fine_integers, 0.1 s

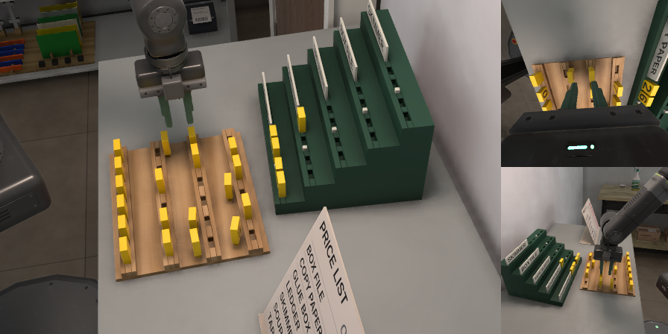R 417 -173 99, 0 0 -100, 91 -41 0, 26. Base. Camera 49 -1020 901, 36 60 -72, 82 -57 -6
41662,-17338,9935,26345,17091,0,2583,0,0,0

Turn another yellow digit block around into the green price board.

39571,-15752,8792,26276,17209,-5,2583,0,-1,0
